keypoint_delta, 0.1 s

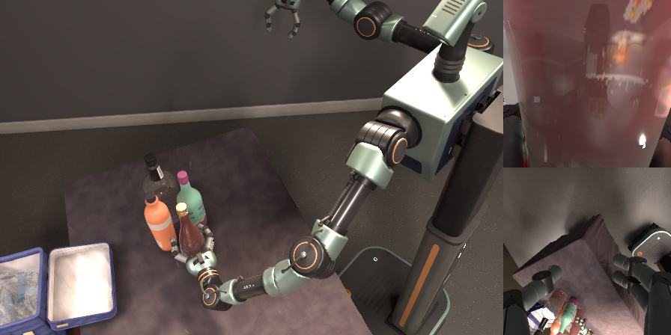R 45 853 1446, -28 95 -13, 96 26 -14, 62, tips 0 -40 145, 12 39 147, -12 39 147. L -276 1132 755, -44 0 90, -90 0 -44, 74, tips 0 49 146, 12 -42 146, -12 -42 146. Camera 1235, -5 74 67, 100 7 0

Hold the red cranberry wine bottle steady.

R500500500504501499496499501t500500501i500499500m500499500 L500500500507500503493500496t500496500i500505500m500505500
